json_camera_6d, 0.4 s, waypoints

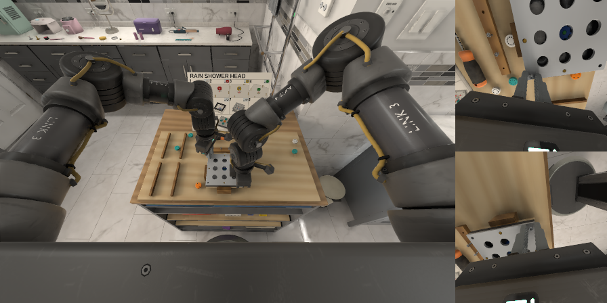R 52 119 600, 1 58 82, 2 82 -58, 15. L -79 11 676, 0 58 82, -39 75 -53, 15. Base. Head 0 54. Camera 647, 0 -58 -81
{"right": {"position": [0.052, 0.119, 0.600], "rotation": [1.000, -0.019, 0.007, 0.019, 0.816, -0.578], "gripper": 0.015}, "left": {"position": [-0.079, 0.011, 0.676], "rotation": [0.922, 0.315, -0.225, -0.387, 0.754, -0.531], "gripper": 0.015}, "base": [0.000, 0.000, 0.000], "head": [0.001, 0.949]}

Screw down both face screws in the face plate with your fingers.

{"right": {"position": [0.052, 0.119, 0.600], "rotation": [0.554, -0.680, 0.480, 0.833, 0.453, -0.318], "gripper": 0.015}, "left": {"position": [-0.079, 0.012, 0.676], "rotation": [0.850, -0.429, 0.306, 0.527, 0.692, -0.494], "gripper": 0.015}, "base": [0.000, 0.000, 0.000], "head": [0.001, 0.949]}
